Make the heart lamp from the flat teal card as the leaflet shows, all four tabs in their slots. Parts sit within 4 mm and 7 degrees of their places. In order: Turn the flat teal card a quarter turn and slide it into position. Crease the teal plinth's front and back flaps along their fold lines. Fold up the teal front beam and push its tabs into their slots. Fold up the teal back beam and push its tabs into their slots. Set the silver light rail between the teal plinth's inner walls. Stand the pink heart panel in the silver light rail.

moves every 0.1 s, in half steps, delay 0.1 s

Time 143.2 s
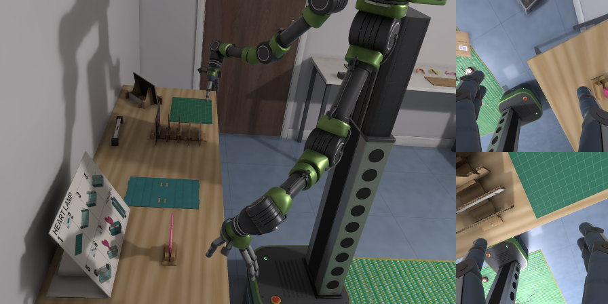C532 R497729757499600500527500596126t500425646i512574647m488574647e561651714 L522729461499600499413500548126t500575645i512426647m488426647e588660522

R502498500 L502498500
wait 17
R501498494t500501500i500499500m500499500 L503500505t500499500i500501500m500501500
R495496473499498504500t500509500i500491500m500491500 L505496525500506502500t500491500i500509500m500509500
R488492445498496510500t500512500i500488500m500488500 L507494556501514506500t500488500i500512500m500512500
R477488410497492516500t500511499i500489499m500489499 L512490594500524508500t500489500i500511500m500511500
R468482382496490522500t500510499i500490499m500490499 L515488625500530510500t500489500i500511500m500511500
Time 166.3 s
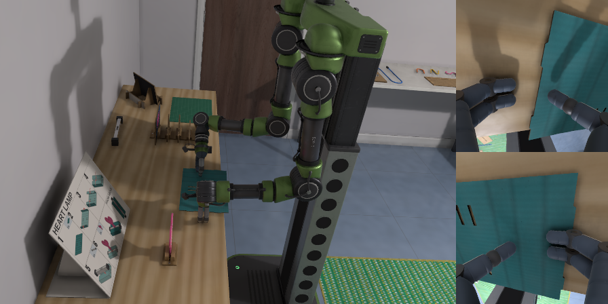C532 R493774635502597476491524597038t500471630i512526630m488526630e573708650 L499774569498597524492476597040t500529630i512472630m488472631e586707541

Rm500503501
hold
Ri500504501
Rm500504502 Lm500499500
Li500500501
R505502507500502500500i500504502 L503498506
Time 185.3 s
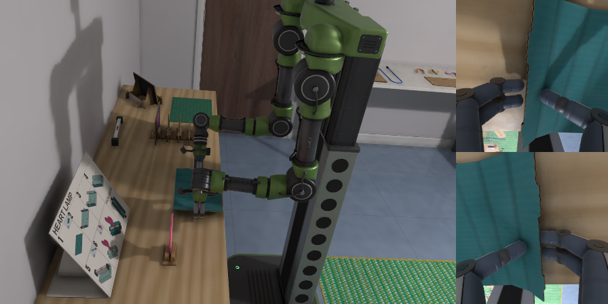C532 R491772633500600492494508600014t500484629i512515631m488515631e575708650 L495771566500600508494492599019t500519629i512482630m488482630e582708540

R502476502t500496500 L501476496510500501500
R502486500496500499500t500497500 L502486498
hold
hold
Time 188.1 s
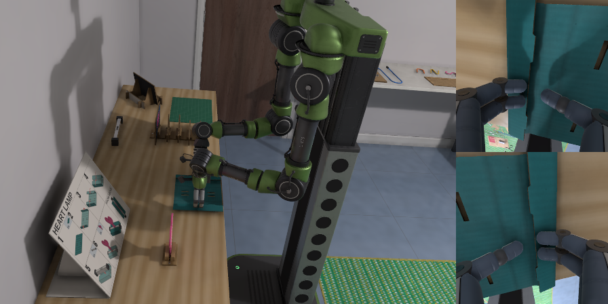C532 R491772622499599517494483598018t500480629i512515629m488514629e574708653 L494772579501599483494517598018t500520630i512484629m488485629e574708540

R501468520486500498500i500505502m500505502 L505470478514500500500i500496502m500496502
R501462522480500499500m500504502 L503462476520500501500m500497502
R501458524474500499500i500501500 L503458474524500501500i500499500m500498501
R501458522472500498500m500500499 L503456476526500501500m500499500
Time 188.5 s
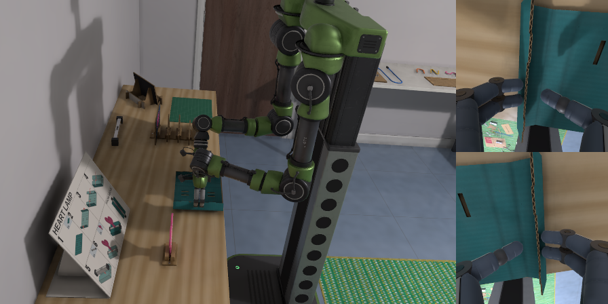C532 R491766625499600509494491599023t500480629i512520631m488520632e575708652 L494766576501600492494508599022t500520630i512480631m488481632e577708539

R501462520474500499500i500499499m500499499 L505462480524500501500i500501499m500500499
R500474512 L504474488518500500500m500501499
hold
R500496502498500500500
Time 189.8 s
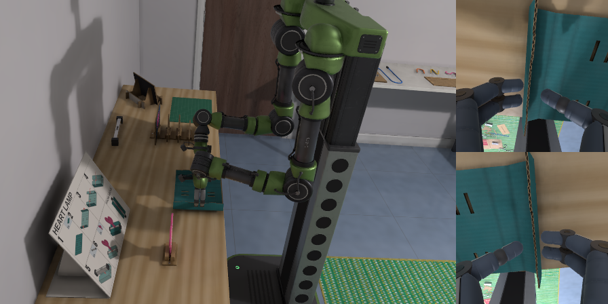C532 R491764626500600505494495600023t500480629i512519631m488520631e576708652 L494764574501600495494505600022t500520630i512481631m488481631e579708539

R503528478534500502500 L499526522466500500500
R503530480522500503500m500499500 L499530520478500499500
R502532484506500501500 L502534516494500501500
R502534486494500501500 L502534514506500501500
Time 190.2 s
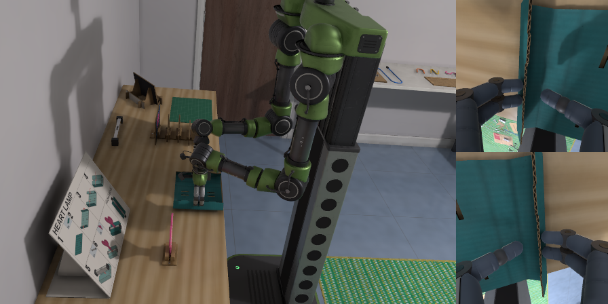C532 R491769623499597525494475597024t500480629i512520631m488520631e573708653 L494769577502597475495525597023t500520630i512480631m488480631e573708540

R501532490486500500500i500498500 L503532510514500502500
R501528492482500500500i500497500m500497499 L501528506518500500500i500502500m500502500
R501520494m500496499 L501520504i500503500m500503500
R503512496i500495500m500495499 L502510502m500504500
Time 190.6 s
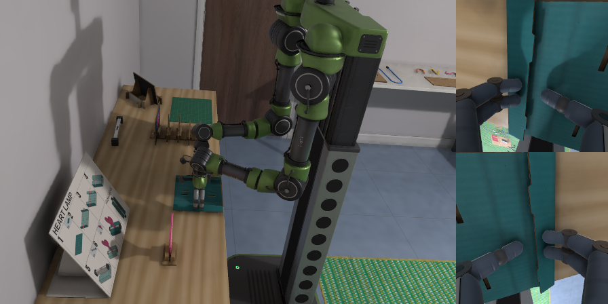C532 R491774622499598521494479598025t500480629i512522631m488522631e573708653 L494773579501598479494521598024t500520629i512479631m488479631e573708540

R502500500i500495499 L502500498i500504500
R501488504i500495499m500496499 L503490496
R501480508496500499500t500497502i500495499 L501480490504500501500t500503502m500503500
R500472512494500499500m500498500 L502474488506500501500t500501501
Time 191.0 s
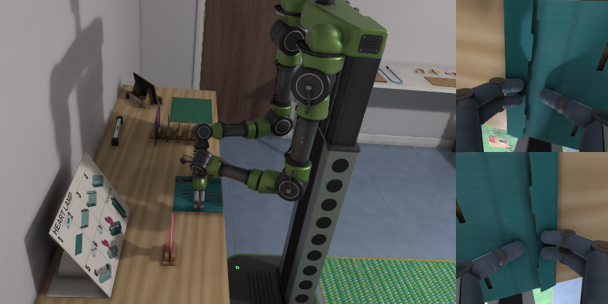C532 R491774621499598518494482598021t500481629i512519631m488518630e573708653 L494774579501598482494518598021t500519629i512482630m488481631e574708540

R502468516490500499500t500500501 L502468484510500501500
R502466518486500498500t500501500m500500501 L505466480514500500500t500500499
R501460522478500499500i500499500m500501501 L503460476522500501500i500499500
R501456524474500499500i500501500m500502500 L503456474526500501500i500499500m500499500
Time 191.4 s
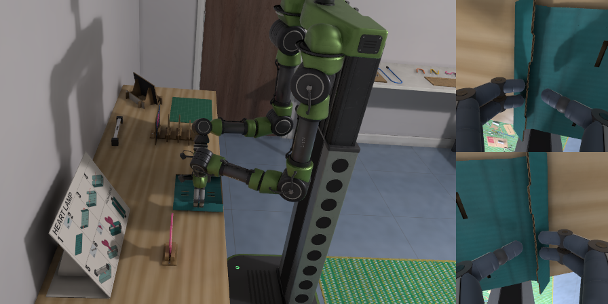C532 R491769623499599514494486599020t500480630i512516630m488516630e575708652 L494769577501599486494514599021t500520630i512483630m488483630e576708539

R501456524472500498500i500502500m500502500 L503456476528500502500i500498500
R501462520476500499500i500503500 L505462480524500501500m500498500
R500474512482500500500 L502474488518500500500
hold
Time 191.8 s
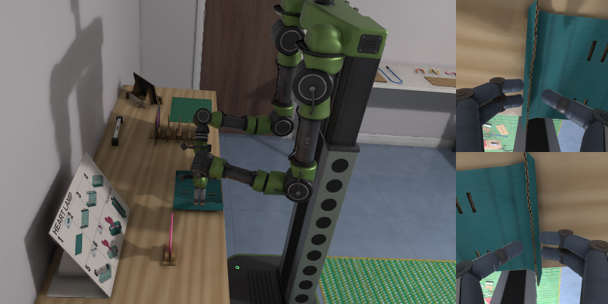C532 R491762627500600499494501600021t500480630i512518630m488518630e576708651 L494762574500600501494499600022t500521629i512481631m488482631e580708539

hold
hold
hold
hold
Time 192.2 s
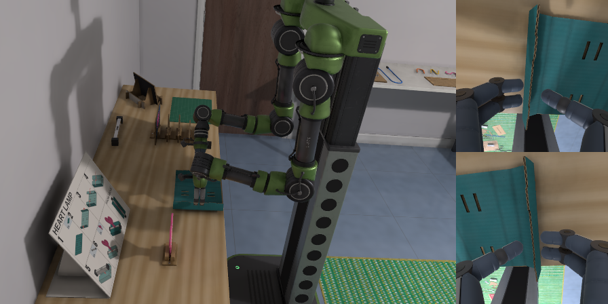C532 R491761627500600494494506600022t500480630i512519630m488519630e576708651 L494761573500600505494495600023t500521629i512481631m488481631e580708539

R501498496501492506500t500492499i500508500m500509500 L500494498497510506500t500508500i500491500m500491500
R497494492500482512500t500483504i500517505m500517505 L499488496496522514500t500517506i500483506m500483506
R494492485502472518500t500477515i500523516m500524516 L495482491495534520500t500523516i500480514m500480514
R492488483501468522500t500476515i500526515m500526515 L493480489495540524500t500526514i500479513m500479513
R490488481501464526500t500474510i500525509m500525509 L491478489493544525500t500523509i500475509m500474509
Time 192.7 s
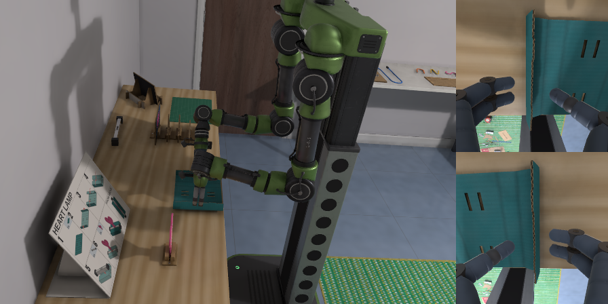C532 R490760626496600495486505599053t500464636i512535638m488535638e577708651 L493759572495600504504496600054t500536637i512466638m488466638e581708539

R490488481501464526500t500475503i500525502m500525502 L489478489492544527500t500525502i500472503m500471503
R490488481501462526500t500477500i500518501m500518501 L489476489492546527500t500520501i500478502m500478502
R490490481501462526500i500511500m500512500 L489478489492546527500m500488500
R490490483501462526500i500508500m500507500 L489478489492546527500t500507500i500493500m500493500
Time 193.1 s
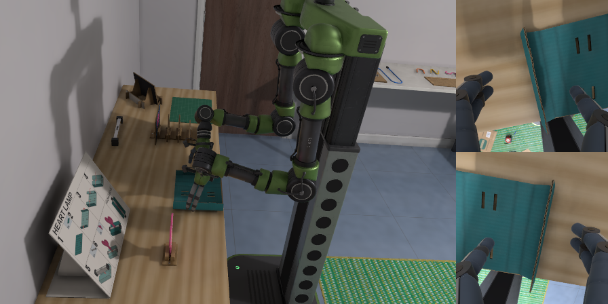C532 R488758623482598493466501594118t500432646i512566647m488567647e578707652 L491756570481598503529503596118t500568646i512433647m488433647e582708539

R490490483501462526500 L491482489492544527500
R490492481501462526500 L491484489492544527500
R490492481501464526500 L491486489492546527500
R490494481501464526500 L492488487492546527500m500501500
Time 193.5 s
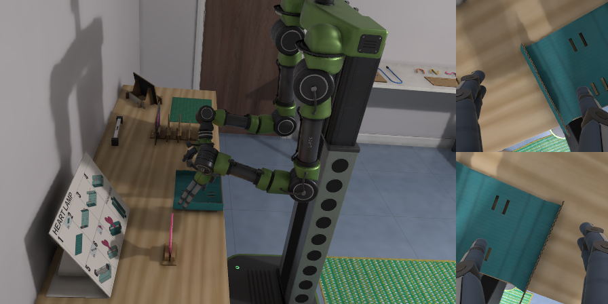C532 R486757620470595488447494584126t500425645i512575647m488574647e579707652 L489752569467594506551513585126t500575646i512426647m488425647e584707539

R488496482501464526500 L490490487492546527500
R488498482501462526500 L490494487493546525500
R488498482501462526500 L489496489492544527500
R490500483501462526500 L489500489492544527500
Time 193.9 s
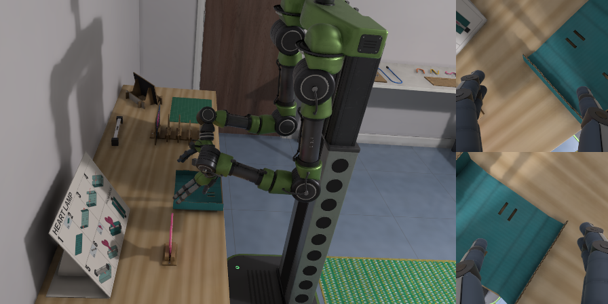C532 R484756617459589481432484572126t500425645i512575647m488574647e579707653 L487751567455588512569525568126t500575646i512426647m488427647e585707539

R490500483501462526500 L489502489492544527500
R490502483501464526500 L490504487492546527500
R488502482501464526500 L490506487492546527500
R488504482501464526500 L490508487492546527500
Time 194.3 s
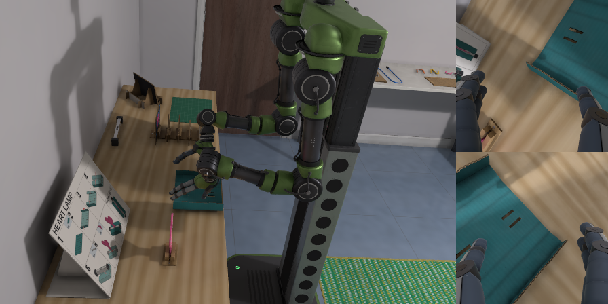C532 R481756614452583471421473556126t500425645i512575647m488574647e580707653 L484751565446582521579539548126t500575646i512426647m488426647e586707540

R488504482501462526500 L490508487490546527500
R490504485501464524500 L489506489493544525500
R490502485501466524500 L491506489493540523500
R492502487501472520500 L493504491493534519500
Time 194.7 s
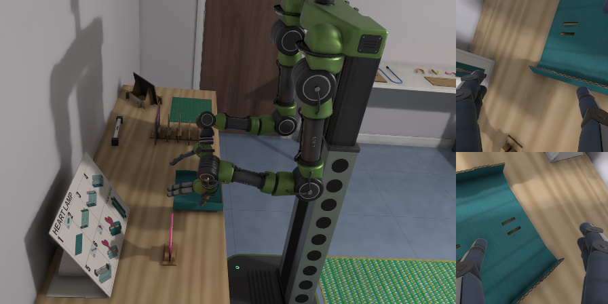C532 R479756610447575461416461538126t500425645i512575647m488574647e579707653 L482752563441574533581553525126t500575646i512426647m488426647e587707541

R493502489502478516500 L495504491494526517500
R497502494501486510500 L497502496496518512500
hold
hold
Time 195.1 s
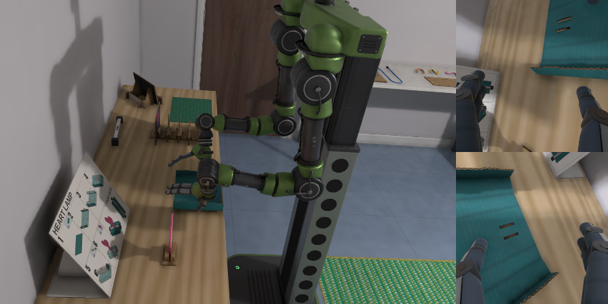C532 R477757608446570454416452526126t500425645i512575647m488574647e578707653 L481753562440569541578562509126t500575646i512426647m488426647e587707541

R502498500
hold
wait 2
R505520505 L505512511
R507538509 L506524519
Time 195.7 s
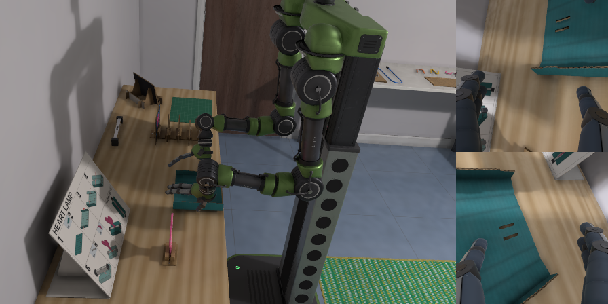C532 R477757608446570453416452525126t500425645i512575647m488574647e578707653 L481753562440569541578562508126t500575646i512426647m488426647e586707541

R507546509 L507534525
R505536507 L503530521
R504524503 L502522516
R502526500 L500512512
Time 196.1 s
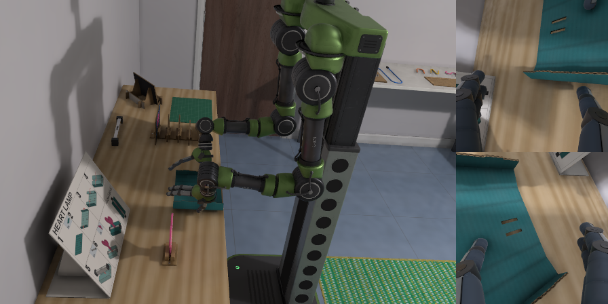C532 R478762609446569452416452526126t500426646i512574647m488574647e578707652 L481758565440569541578562508126t500575646i512426647m488426647e587707541

Rt500498500 L498502512
Rt500497499 L498496512
Rt500495499 L498488514
Rt500494498 L498484518
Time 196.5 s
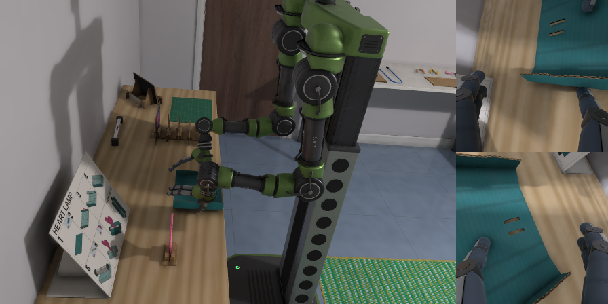C532 R478763609449571451414455526126t500429647i512574647m488574647e577707652 L482758567440569541578563508126t500575646i512426647m488426647e587707540

L497488522
Rt500493497 L497496526
L498504530
Rt500492496 L498506532
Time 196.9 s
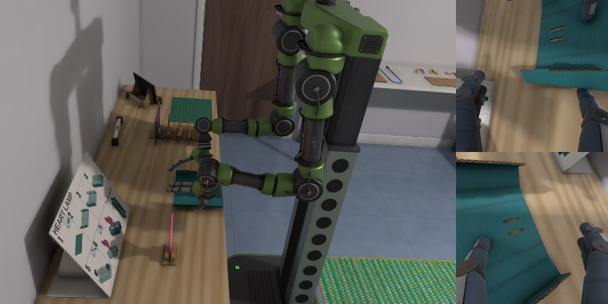C532 R478763609449571451414456526126t500428647i512574647m488574647e576708652 L481757570441569541578562507126t500575646i512426647m488426647e586707540

L498500530
Rt500492496 L498490530
Rt500491496 L496480532t500500499
Rt500491496 L495476536502498500500
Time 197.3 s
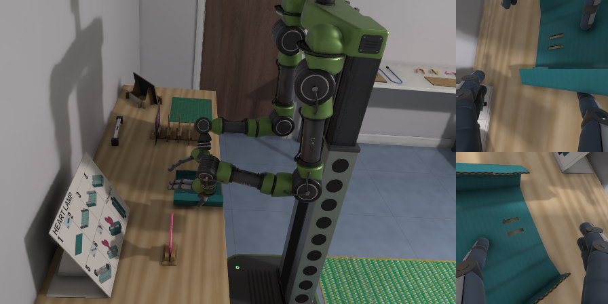C532 R478763609449571451414456526126t500427646i512574647m488574647e576708652 L481757574441569541578562507126t500575646i512426647m488426647e586707539

Rt500491496 L496480530
Rt500491495
Rt500490495 Lt500499501
L498498512
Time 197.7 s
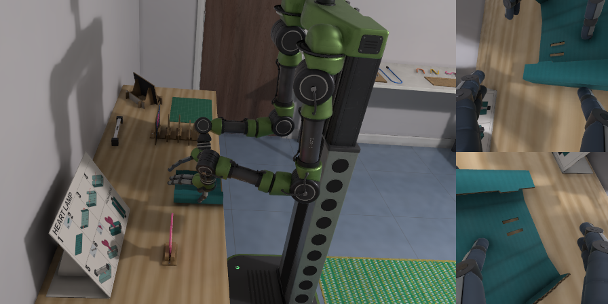C532 R478763609449571451414456525126t500427646i512574647m488574647e576708652 L481754577441570541578562505126t500576644i512426647m488426647e585707538

hold
Lt500499501
Rt500490495
Rt500489495
L500498512
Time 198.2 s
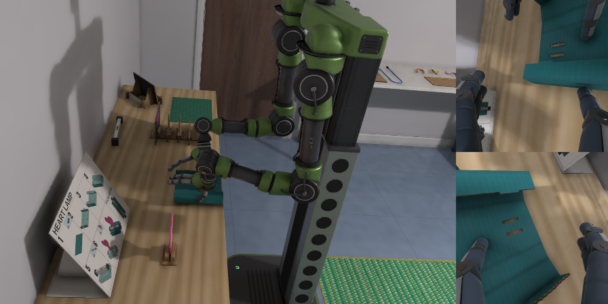C532 R478763609449571451414455525126t500426646i512574647m488574647e576708652 L481754578441570541578562505126t500576645i512426647m488426647e584707538

L500494516
R506522501 L499494524
Rt500489495 L498496532t500499501
L497502536
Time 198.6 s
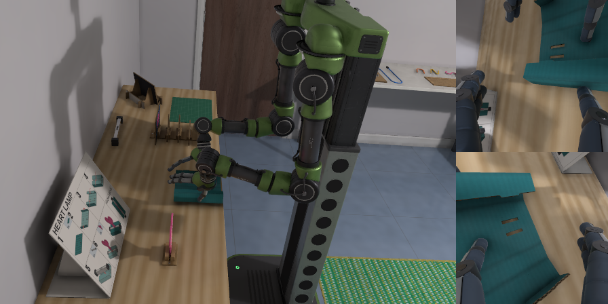C532 R478763609449571452414455525126t500426646i512574647m488574647e576708652 L481753578442570541578562505126t500575646i512426647m488426647e584707538

L497508536
L498512530t500499500
L497514524t500500499
Rt500488494 Lt500501499
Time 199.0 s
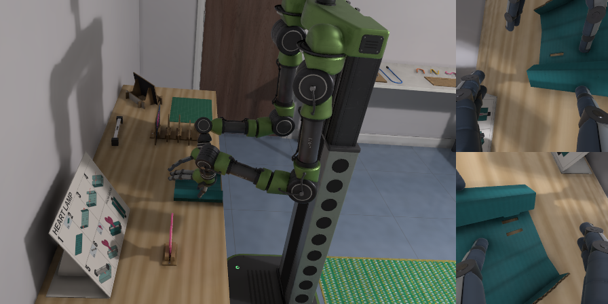C532 R478763609448571451414455526126t500426646i512574647m488574647e576707652 L481752583442571541579561506126t500573647i512426647m488426647e582707538

L495512509t500502499
L496510499t500503499
Rt500487494 L497508490
L499508480t500504499
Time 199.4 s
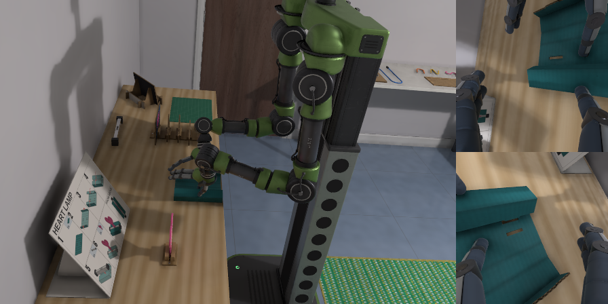C532 R478763609448570451415455526126t500426646i512574647m488574647e576707652 L481752584443571542579560506126t500573646i512426647m488426647e582708538

L498510469t500504498
L499506460505496505500t500504498
Rt500487493 L503500450509496505500
L503486448517498506500
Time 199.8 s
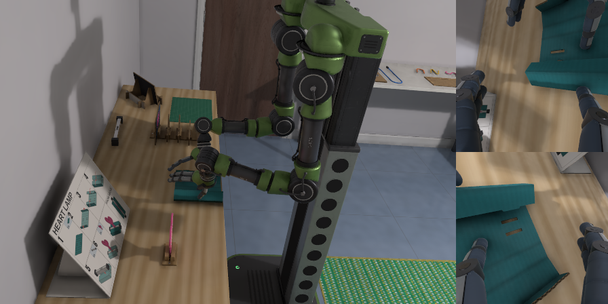C532 R478763610448570451414455526126t500425646i512574647m488574647e576708652 L481752579442570542579561507126t500575646i512426647m488426647e583707538

L503470450526498505500t500502499
L503458462532498504500t500500501
L501454476536498503500t500498501
L501466494534500502500
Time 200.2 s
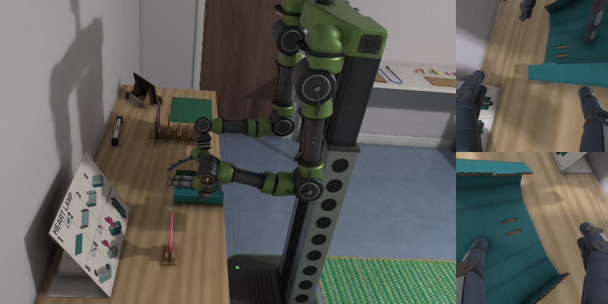C532 R477763610448570451414455526126t500425646i512574647m488574647e576708652 L481749572440563549577561516126t500578644i512426647m488426647e587707540

Rt500488493 L499480508530500502500
L498494512
L499500508510500501500
hold
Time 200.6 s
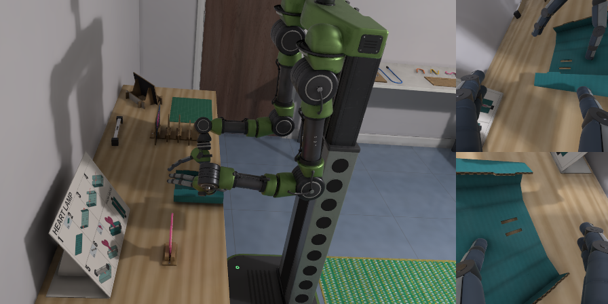C532 R477763609448570451414455526126t500425645i512574647m488574647e576708652 L481744572439553559577558526126t500575645i512426647m488426647e587707542

hold
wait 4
L500502500
hold
Rt500488495
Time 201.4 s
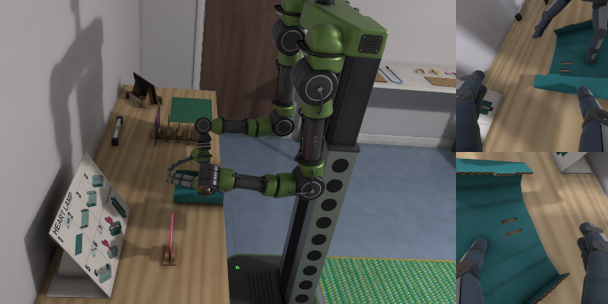C532 R477763609448570451415455526126t500425645i512574647m488574647e576708652 L481744572439552560576558527126t500575645i512426647m488426647e587707542

hold
hold
hold
L498508498498500500500
L499516496
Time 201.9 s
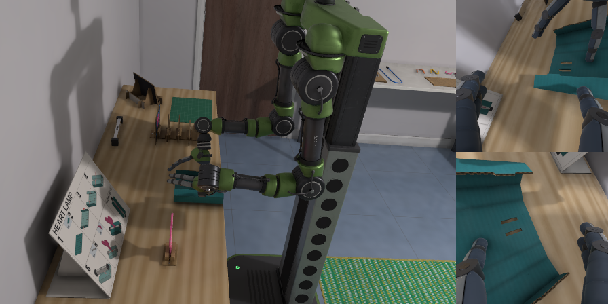C532 R477763610448570451414455526126t500425646i512574647m488574647e576708652 L481744572439552560576558527126t500575645i512426647m488426647e587707542

L501518496496500499500
Rt500488493 L500516498
L501508504
L501504510
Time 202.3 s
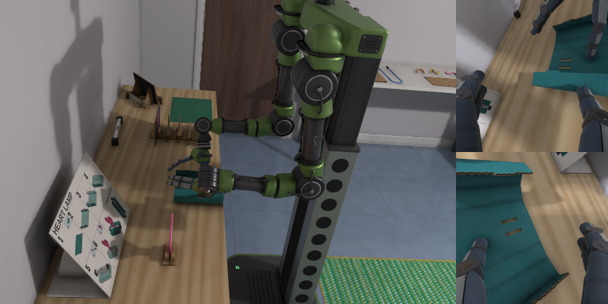C532 R477763610448570451414455526126t500425646i512574647m488574647e576708652 L481747572439553559577559526126t500575645i512426647m488426647e587707542

L500502514
Rt500487494 L500504518
L498508518
L497512520
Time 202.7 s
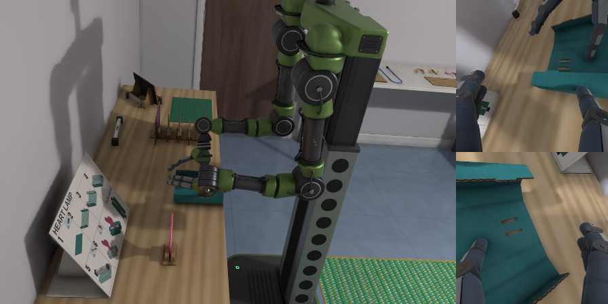C532 R478763609448570451415455526126t500425645i512574647m488574647e576707652 L481747573440553559577558526126t500574646i512426647m488426647e587707541

L498514518
L498514518t500502500
Rt500487493 L498512516t500502499
L498510516t500503499
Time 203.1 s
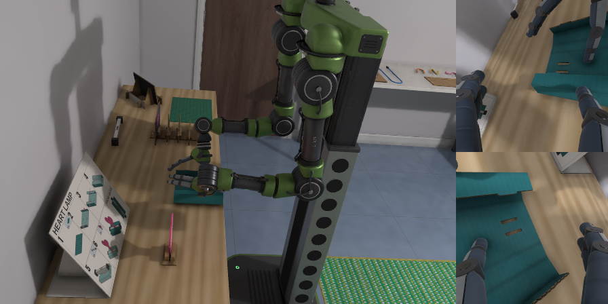C532 R477763609448570451415455526126t500425646i512574647m488574647e576707652 L481748576440554560577558526126t500574646i512426647m488426647e587707541

L499506520
L499506526
Rt500487492 L498508530
L498510532t500503498
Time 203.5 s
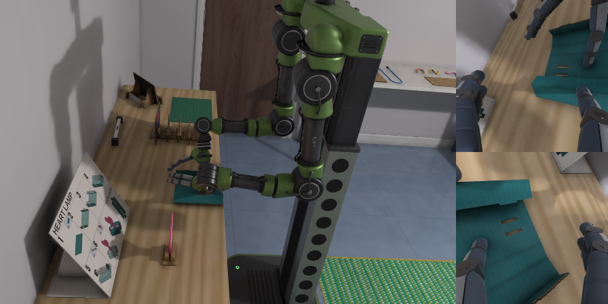C532 R477763609448570451415455526126t500425646i512574647m488574647e576708652 L481749579440553559577558526126t500574646i512426647m488426647e586707540

L498512528
L499514524
L500514518
L500512514
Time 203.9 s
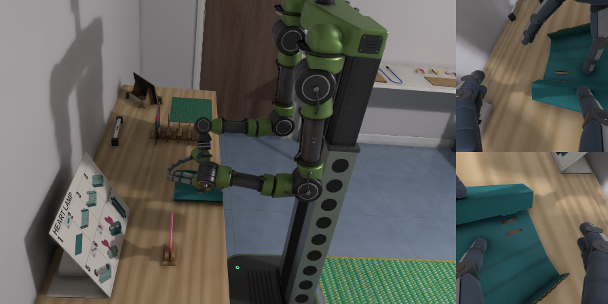C532 R477763609448570451415455526126t500425645i512574647m488574647e576708652 L480750584440553559577558526126t500575645i512426647m488426647e586707539

Lt500503499
hold
Rt500488494 L499506504
hold
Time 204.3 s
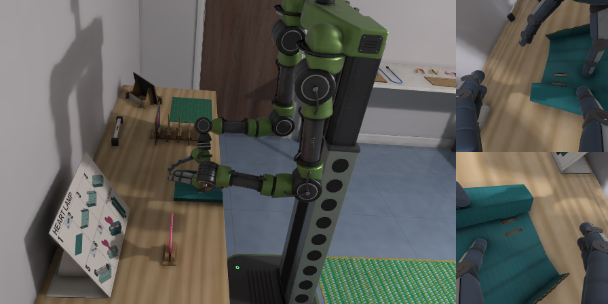C532 R477763609448570451415455526126t500425645i512574647m488574647e576708652 L480751585440553559577558526126t500575646i512426647m488426647e586707539

hold
hold
hold
L500504512
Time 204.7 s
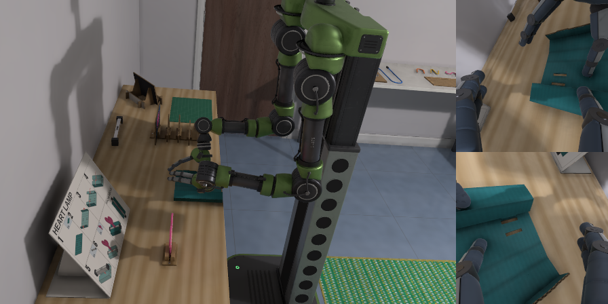C532 R478763609448570451415455526126t500425645i512574647m488574647e576708652 L480751585440553559577558526126t500575645i512426647m488426647e586707539

Rt500487495 L499502520
L501502522
L500502514t500503499
hold
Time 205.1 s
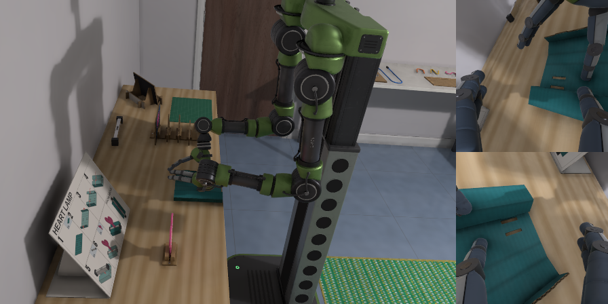C532 R477763610448570451415455526126t500425646i512574647m488574647e576708652 L480751588440553559577558526126t500576645i512426647m488426647e585707539

Rt500488493 Lt500500499
Lt500499501
Lt500498501
hold
